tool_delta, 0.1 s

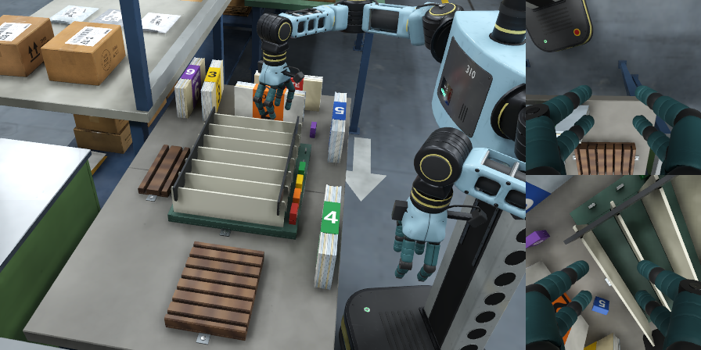R 50 684 1154, 4 100 -5, -64 -1 -77, 48, tips 19 -32 131, 19 32 131, -19 32 131, -19 -32 131. L 269 629 563, 0 100 0, -17 0 -99, 43, tips 19 30 131, 19 -30 131, -19 -29 131, -19 30 132. Base. Camera 811, 2 62 78, 100 -2 0

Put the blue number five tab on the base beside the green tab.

R441489497499501524501t500500500i500500500m500500500r500500500 L500500500500500500501t500500500i500499500m500500500r500500500 B500500500
